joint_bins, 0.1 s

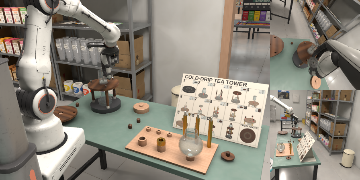R joints 17 12 109 31 45 -86, 630 -67 261, 1 -1 -100, 88 47 0, 48, tips 21 30 177, 33 99 178, 9 99 178, -14 61 80, -31 60 72. Torso joints 474. Camera -640 -561 731, 89 24 -39, 23 -97 -5

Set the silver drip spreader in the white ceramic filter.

122 131 117 118 132 142 63 128 128 128 128 128 128 128 128 128 128 128 128 128 128 128 128
